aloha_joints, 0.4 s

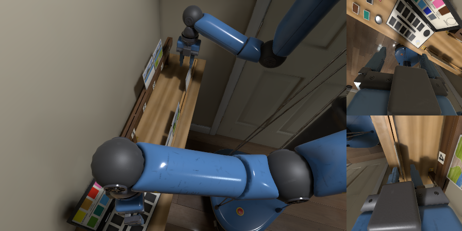R joints 31 2 104 0 -105 -101, 401 -405 141, 2 -1 -100, 94 -34 3, 34. L joints -3 32 81 0 -114 3, 610 188 252, 0 0 -100, 0 -100 0, 94. Torso joints 845. Base. Camera 547 301 758, -8 -56 -82, -99 10 3
[-0.052, 0.563, 1.419, 0.000, -1.983, 0.053, 1.00, 0.535, 0.042, 1.823, 0.005, -1.840, -1.758, 0.36, 0.845, 0.000, 0.000, 0.000]

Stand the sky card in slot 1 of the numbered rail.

[-0.053, 0.564, 1.416, 0.000, -1.982, 0.053, 1.00, 0.545, -0.019, 1.703, 0.004, -1.678, -1.769, 0.36, 0.845, 0.000, 0.000, 0.000]
